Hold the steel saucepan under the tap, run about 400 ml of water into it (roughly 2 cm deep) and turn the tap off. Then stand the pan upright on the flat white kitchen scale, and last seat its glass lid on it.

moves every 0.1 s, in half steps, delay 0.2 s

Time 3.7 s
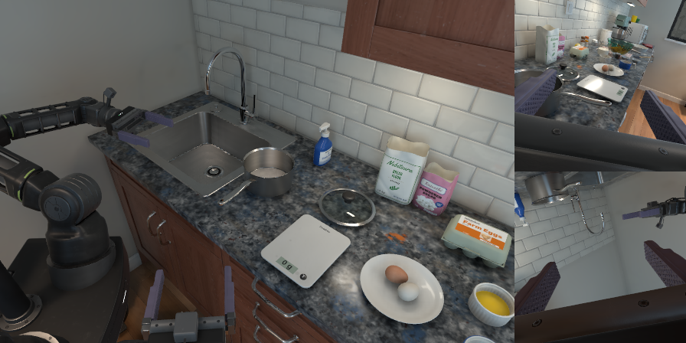C537 R468630348492507599400497492110e402604240 L425630471592509461461501408110e313614430

hold
R501500503497504498500 L505498503501496503500
R503500507490510497496 L511496509502492504493
R508498510484518492500 L517496517505484508500
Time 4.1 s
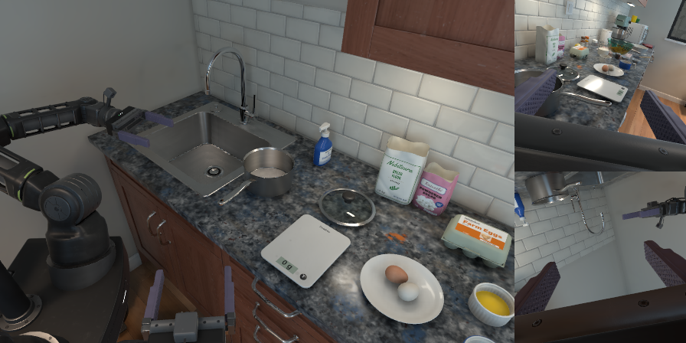C537 R468630348493507599400497493110e402604240 L426630471592509462462501408110e313614430

R515496518477528488493 L523496523506478513488
R519498523470532484500 L531496530508474514500
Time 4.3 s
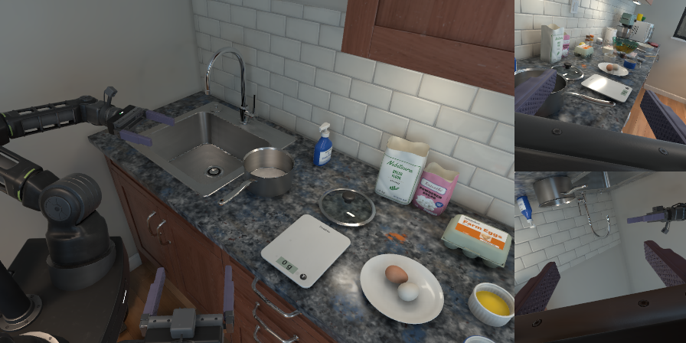C537 R468630349498512599400499498110e399601241 L427630472593512466465501406106e313612429

R524500526466532482489 L537498536511472516495
R530502532466530479500 L539502540512470519500
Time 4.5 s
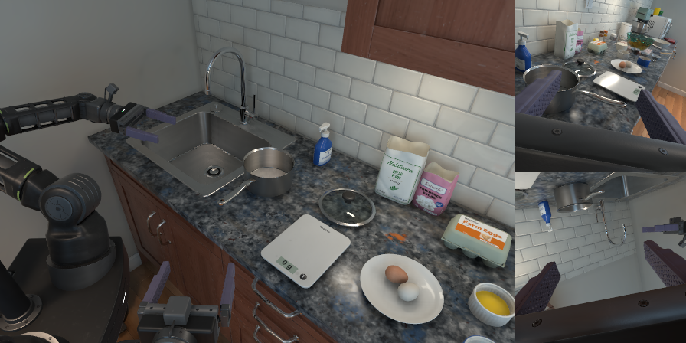C537 R470629351510522597401504509105e394595244 L430629475595518475474502404098e314609427

R534504537465528477495 L542506544512468519494
R541506541463524476500 L544510547514468520500
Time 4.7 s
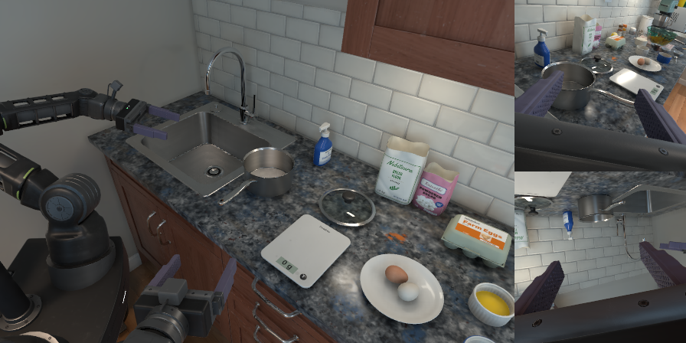C537 R473630354523534591403513520099e387588249 L434629479596525486484505401093e316604424

R547510547462520475495 L545514550514468520495
R552512557461514472500 L546516556512468519500
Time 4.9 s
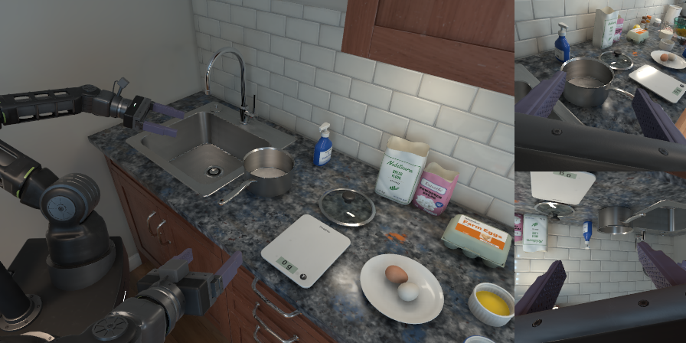C537 R477630358536543583407525527094e385582255 L439630484595532499496509400087e319598423

R557516564462506470495 L547516558512466519495
R556518571465498469500 L548518564512466519500
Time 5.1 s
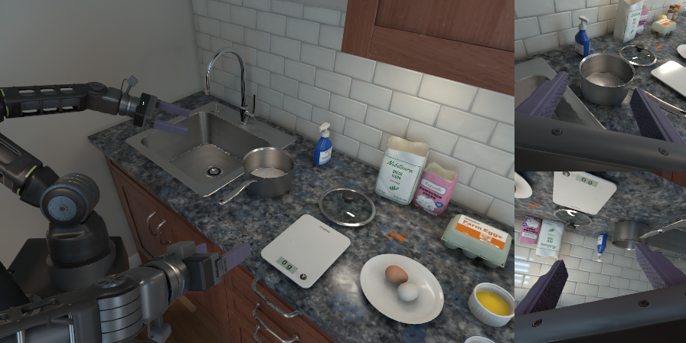C537 R482632364546551573412538528089e385574264 L444632490591539511507514401082e323591422

R551518570471492471496 L550520565512466519494
R546518567474488473500 L549520569511466516500
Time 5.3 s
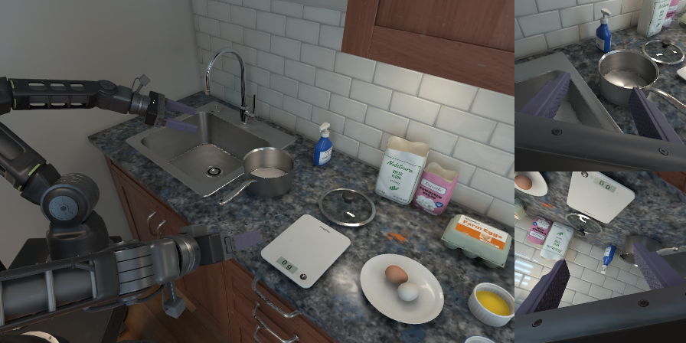C537 R489634371552556565417552522084e389568276 L449634496586545524518519403077e330584423

R540518561479486476496 L549518574509466512497
R532518559485484479500 L547518577508468510500
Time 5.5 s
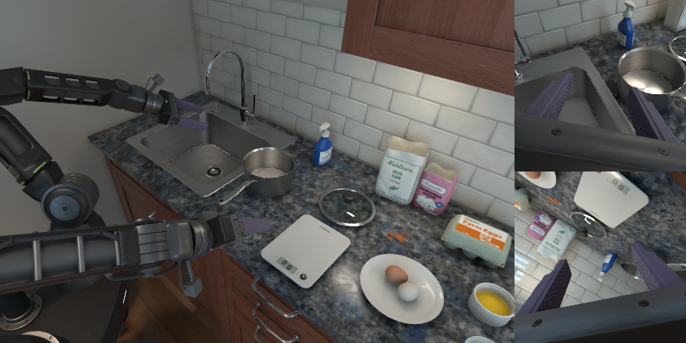C537 R494636379556557560423562513080e394564287 L455636504579550537528525407071e339577425

R526518558486482480497 L546518579506468506500
R521516559488478481500 L545518581505470503500
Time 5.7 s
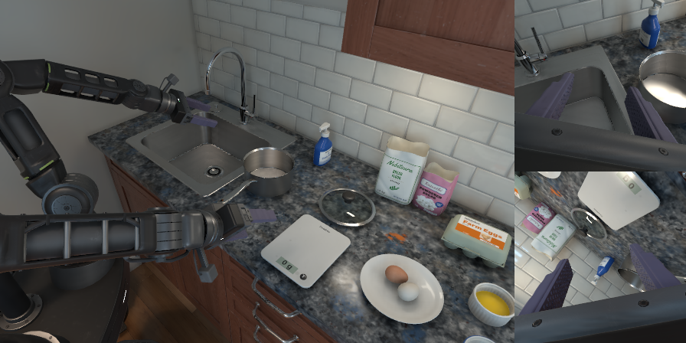C537 R497638385557557559426567506076e399563296 L459638510573551545536528411068e351571428

R517516561489476479500 L543516580504470500500
R511518567492472479500 L540514580502472497500
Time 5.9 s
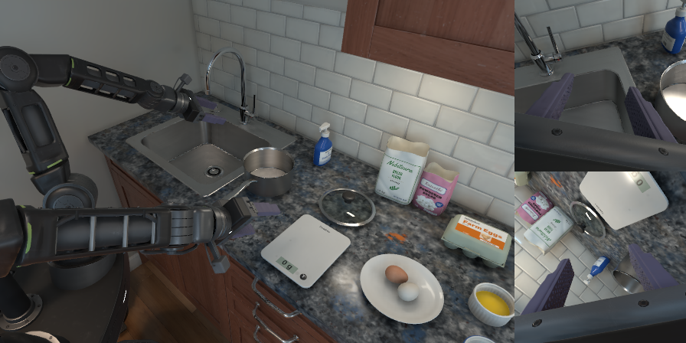C537 R501642393557556560433574495073e406564300 L465641521564552556547531417068e363567431

R503518572495468478500 L538514581500474493497
R494520580498464476500 L537510583497474489497
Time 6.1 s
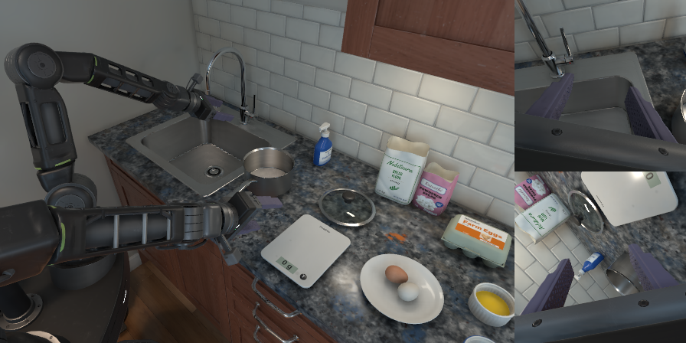C537 R503644400555555563439578485073e413566301 L470643530558552563556532423068e375566435

R484520586501462475500 L536506584497474486500e581528539
R472520586507458474500 L533506585496476484500
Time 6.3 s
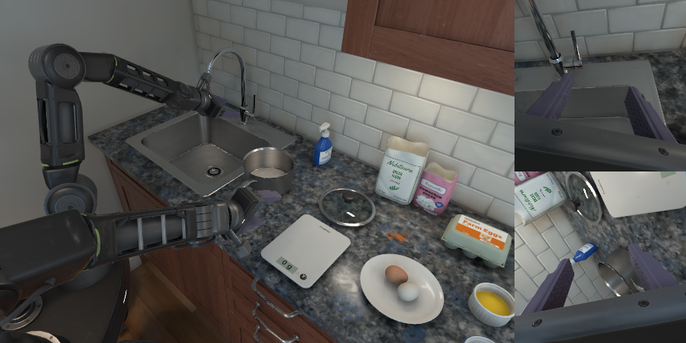C537 R503647408551552568448582476073e422570301 L475645540553551568564529429068e385567439

R457522586509456473500 L527506584495478481500
R447518580514458473500 L527500575496482479500
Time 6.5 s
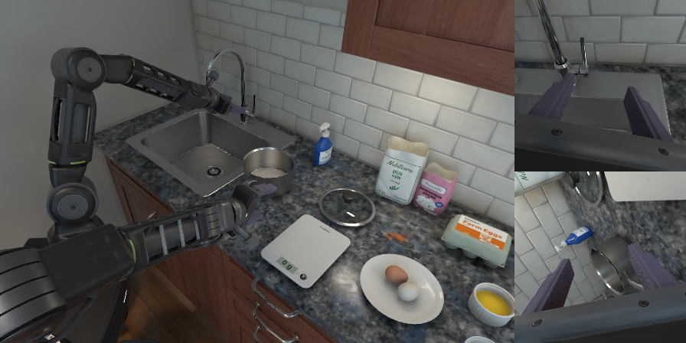C537 R501650418545547576460587470073e433577300 L479647549549550572572524435065e394570443

R438514572517460475500 L523498567496484479500
R443510557517466480500 L518496555497486482500
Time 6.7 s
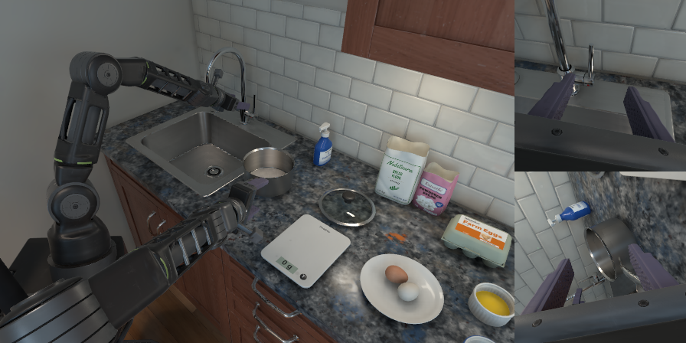C537 R497652428537540584474591468073e443588298 L482648558546548575578518440065e402575448

R454508538512476484500 L512494542498490485500
R472504520508486491500 L505494526499494490500
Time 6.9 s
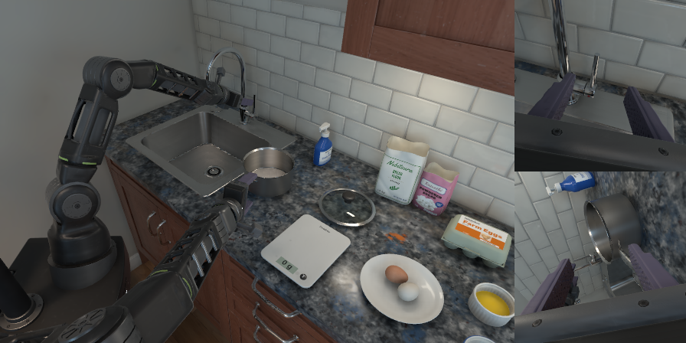C537 R491654435528532591486595471073e452600296 L485648565545546576582511444065e406579452

R484502507
hold
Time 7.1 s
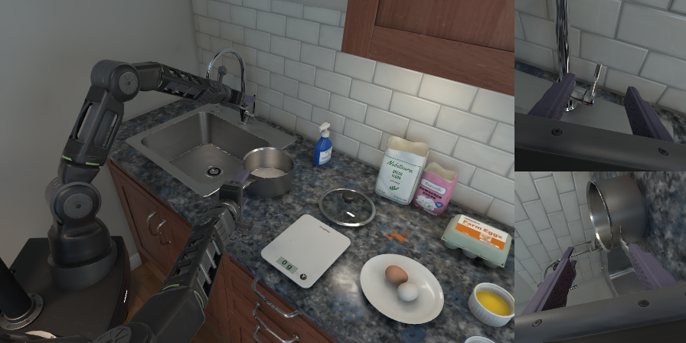C537 R487655439523527594493596474073e456609296 L486648570545545577585506447065e409582454

hold
hold
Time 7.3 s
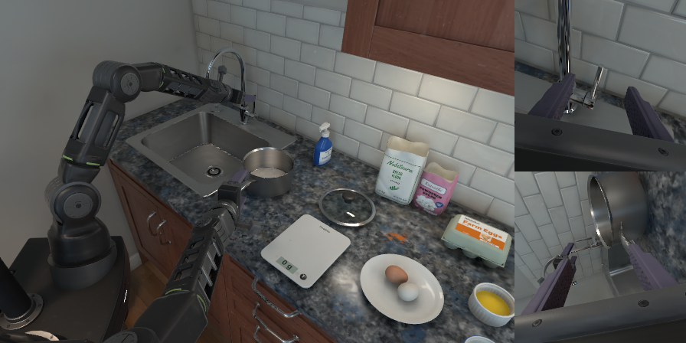C537 R486655439522526594494597475073e457612295 L486648570545544578585505448065e410583455

R498498499
hold
R495496497 L498494496
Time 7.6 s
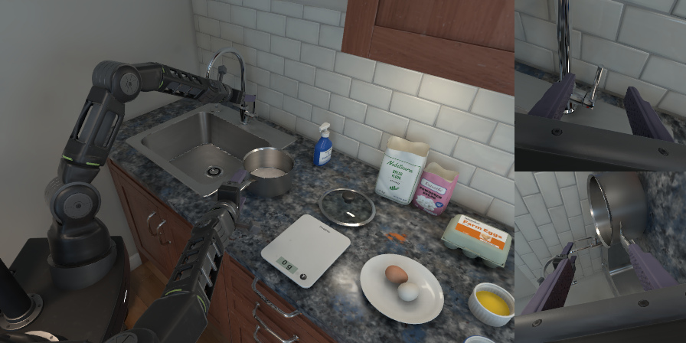C537 R486655439522526594494597475073e457612295 L486648570545544578585505448065e410583455

hold
hold
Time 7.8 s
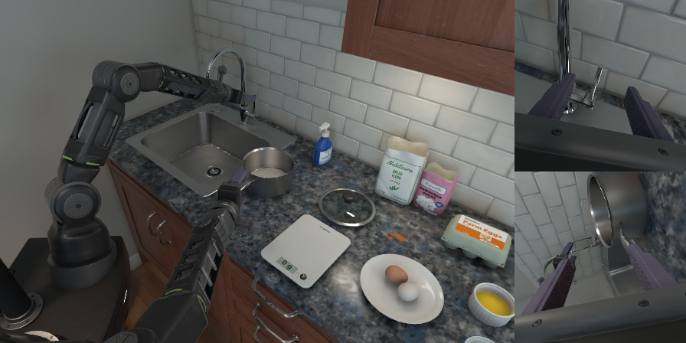C537 R486655440521526594494597475073e457612296 L486648570545544578585506448065e410583455

hold
R500514500503506499496
